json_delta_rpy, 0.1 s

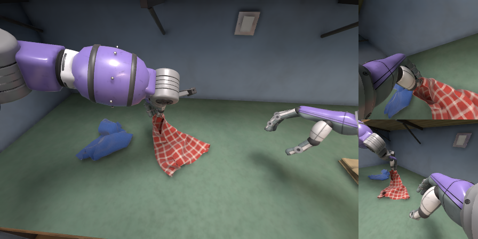R 463 -222 202, -10 52 -85, 87 46 18, 59, tips 15 10 125, 22 84 125, 4 84 125, -13 84 122. L 584 151 144, 9 8 -99, -81 -58 -12, 0, tips 16 -45 122, 20 -58 125, 4 -59 125, -13 -54 121. Base. Head 8 42. Camera 177 12 495, 74 10 -67, 14 -99 0

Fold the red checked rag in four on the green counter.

{"left": {"position": {"x": 3.8, "y": 4.3, "z": -6.2}}}
